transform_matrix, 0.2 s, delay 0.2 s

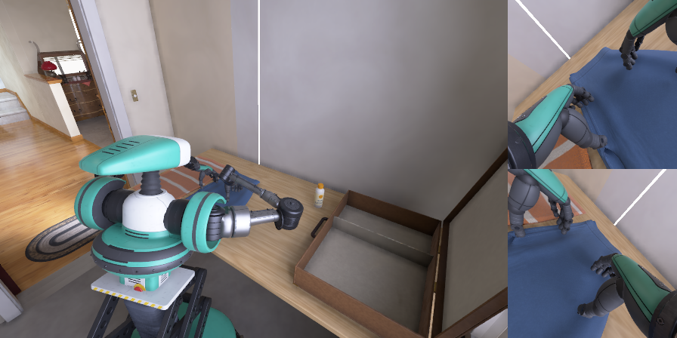R 518 -128 40, 0 8 -100, 100 -1 0, 76, tips 15 2 125, 21 92 125, 4 92 125, -13 92 122, -27 93 108. L 580 22 40, -5 -9 -99, -82 57 -1, 75, tips 15 -2 124, 21 -92 125, 4 -92 125, -13 -93 122, -27 -90 109. Base. Camera -436 -517 785, 83 23 -50, 26 -97 -1
right matrix: 0.010 1.000 0.003 0.518 0.997 -0.010 0.082 -0.128 0.082 0.003 -0.997 0.040; gripper: 0.076; thumb: 0.015 0.002 0.125; index: 0.021 0.092 0.125; middle: 0.004 0.092 0.125; ring: -0.013 0.092 0.122; little: -0.027 0.093 0.108
left matrix: -0.564 -0.825 -0.046 0.580 -0.820 0.565 -0.089 0.022 0.100 -0.013 -0.995 0.040; gripper: 0.075; thumb: 0.015 -0.002 0.124; index: 0.021 -0.092 0.125; middle: 0.004 -0.092 0.125; ring: -0.013 -0.093 0.122; little: -0.027 -0.090 0.109
base: 0.000 0.000 0.000

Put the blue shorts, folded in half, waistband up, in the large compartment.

right matrix: 0.010 1.000 0.003 0.517 0.997 -0.010 0.083 -0.128 0.083 0.002 -0.997 0.019; thumb: 0.015 0.001 0.125; middle: 0.004 0.093 0.125; little: -0.027 0.094 0.108
left matrix: -0.564 -0.824 -0.045 0.579 -0.820 0.566 -0.090 0.018 0.100 -0.014 -0.995 0.020; thumb: 0.015 -0.001 0.125; middle: 0.004 -0.093 0.125; little: -0.028 -0.094 0.107
